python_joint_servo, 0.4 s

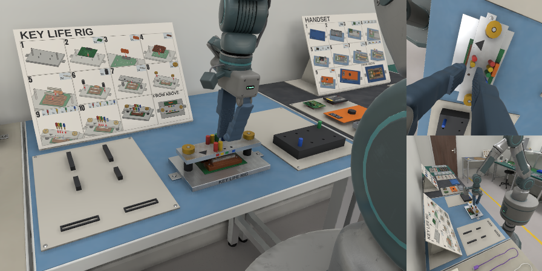R joints -6 30 117 7 32 70, 509 69 86, 2 6 -100, 93 36 4, 17. Torso joints 172. Base. Camera -105 198 396, 88 -11 -45, -12 -99 2
arm.servo_j([-0.112, 0.520, 2.042, 0.116, 0.552, 1.218])
arm.gripper.move(0.017)
torso.move(0.172)
base.move(0.000, 0.000, 0.000)

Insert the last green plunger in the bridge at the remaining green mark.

arm.servo_j([0.025, 0.546, 1.932, 0.087, 0.647, 1.111])
arm.gripper.move(0.020)
